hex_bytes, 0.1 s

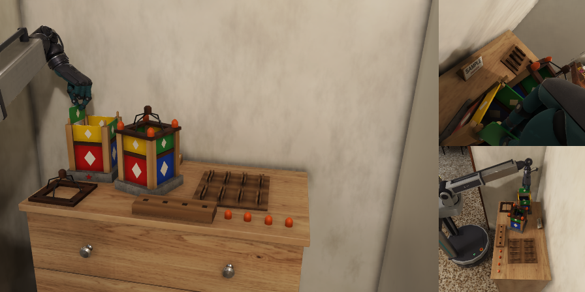R -439 323 1298, -3 100 -6, 98 2 -18, 0, tips 15 40 121, 24 53 121, 6 54 122, -8 29 64, -17 31 56. Base. Camera 1492, 1 33 95, 100 -3 0

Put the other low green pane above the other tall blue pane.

7EE80A8147FE8277CAFFF800800800800800800800800800800800800800800800800800800
